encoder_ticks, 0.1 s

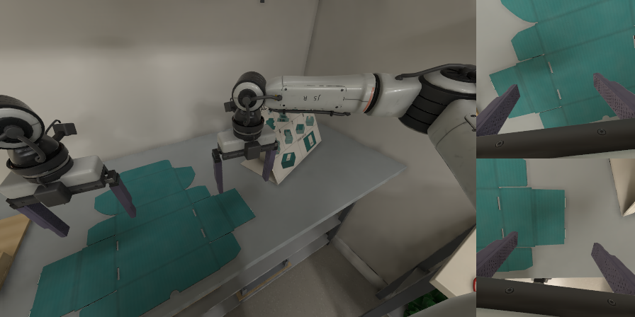R joints 103 39 -100 98 -83 85 59, 491 -174 137, 6 0 -100, -1 -100 -1, 128. L joints 104 40 -100 99 -83 85 57, 491 186 138, 7 0 -100, 0 -100 0, 128. Torso joints 346. Base. Head -20 38. Camera 151 -30 508, 74 -28 -61, -35 -94 0
3225,2487,913,3160,1106,3017,2715,128,3229,2507,909,3170,1100,3016,2700,128,346,0,0,2048,1815,2479

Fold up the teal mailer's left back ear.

3225,2490,913,3162,1105,3015,2715,128,3230,2505,909,3169,1100,3018,2701,128,346,5,0,2093,1815,2479
